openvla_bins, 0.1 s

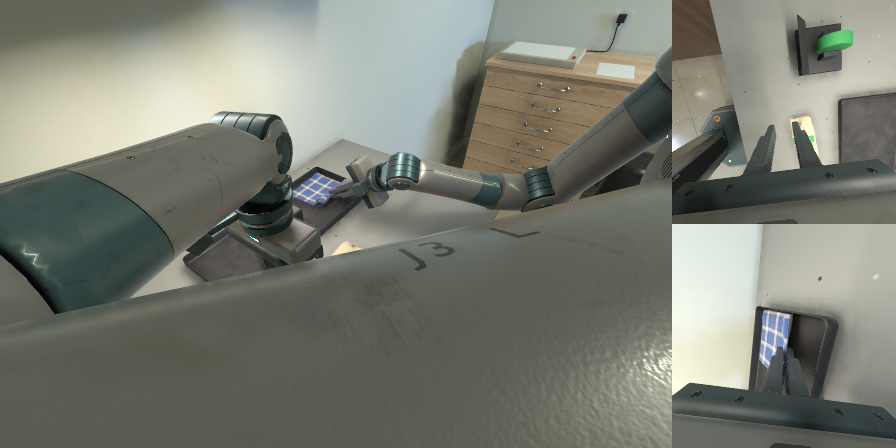R -3 -92 948, -61 11 78, 50 83 27, 5. L -74 115 499, 5 73 68, -80 -38 47, 31. Base. Camera 1378, -5 -74 -67

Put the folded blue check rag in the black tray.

128 128 128 127 128 128 7 128 128 128 128 128 128 62 128 128 128
